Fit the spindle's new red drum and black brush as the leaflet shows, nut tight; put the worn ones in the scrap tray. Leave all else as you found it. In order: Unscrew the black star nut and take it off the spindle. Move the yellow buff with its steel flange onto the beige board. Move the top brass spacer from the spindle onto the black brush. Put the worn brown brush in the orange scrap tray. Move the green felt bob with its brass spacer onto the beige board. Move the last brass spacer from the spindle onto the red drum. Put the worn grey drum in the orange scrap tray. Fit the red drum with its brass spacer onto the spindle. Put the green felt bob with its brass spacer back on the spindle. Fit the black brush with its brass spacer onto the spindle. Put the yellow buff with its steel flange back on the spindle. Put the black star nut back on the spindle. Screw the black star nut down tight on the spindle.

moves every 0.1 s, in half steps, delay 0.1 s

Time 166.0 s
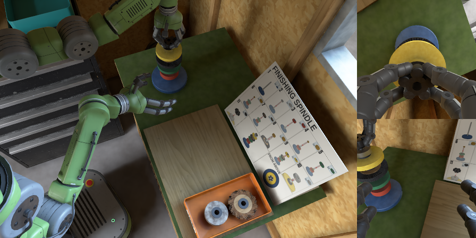C564 R488710374566550556565500424116t518434647i518566647m482566647r482434647e418707273 L496708428500600500403500525010t518513646i518488646m482478646r482523646e430665392

L495502498500626500500
L495502498500626500500
L495502498500628500500
L495502498500628500500
L495502498500628500500e499498498
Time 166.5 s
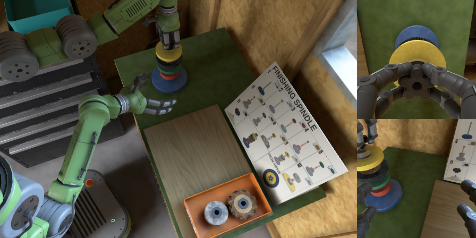C564 R488710374566550556565500424116t518434647i518566647m482566647r482434647e418707273 L495708428500600500490500599010t518513646i518488646m482479646r482523646e430663391

L496502497500626500500
L497502499500626500500
L497502499500626500500
L497502499500628500500
L497502499500628500500
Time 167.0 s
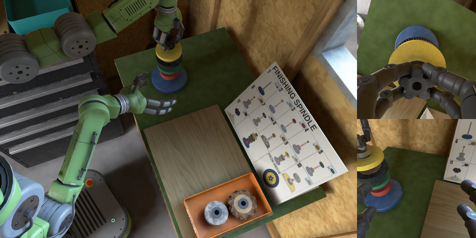C564 R487709374566550556565500424116t518434647i518566647m482566647r482434647e418708273 L495708429500600500585500553010t518513646i518488646m482479646r482523646e429660391

L497502499498626501500
L497502499498626501500
L497502499500626500500
L496502497499624498500e498488501
L498502497498624501500e500492500
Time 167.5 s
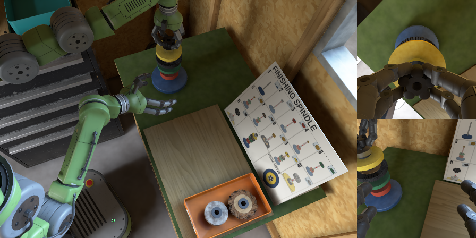C564 R488710374566550556565500424116t518434647i518566647m482566647r482434647e418708273 L496708429500600500590500457010t518513646i518488646m482479646r482523646e429656391

L498502497498626501500
L498502497500618500500e502490499
L496502497500576500500
hold
hold
